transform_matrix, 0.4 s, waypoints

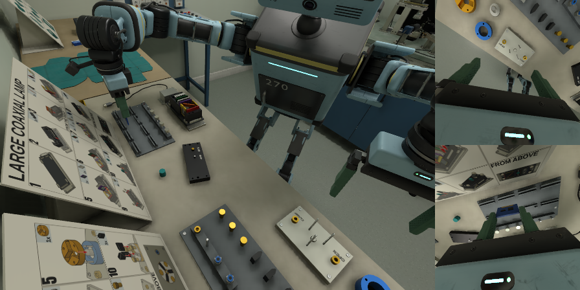R 599 -369 966, 0 -1 -100, -44 -90 1, 49. L 617 274 1049, 0 0 -100, 0 -100 0, 110. Base. Camera 912 133 1349, -63 -34 -70, -52 85 6
right matrix: 0.899 -0.439 -0.001 0.599 -0.439 -0.899 -0.008 -0.369 0.002 0.008 -1.000 0.966; gripper: 0.049
left matrix: 1.000 0.002 0.001 0.617 0.002 -1.000 0.004 0.274 0.001 -0.004 -1.000 1.049; gripper: 0.110
base: 0.000 0.000 0.000

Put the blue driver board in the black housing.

right matrix: 0.631 -0.775 -0.009 0.538 -0.775 -0.631 -0.002 -0.363 -0.005 0.008 -1.000 0.998; gripper: 0.039
left matrix: 1.000 0.002 0.001 0.617 0.002 -1.000 0.005 0.273 0.001 -0.004 -1.000 1.049
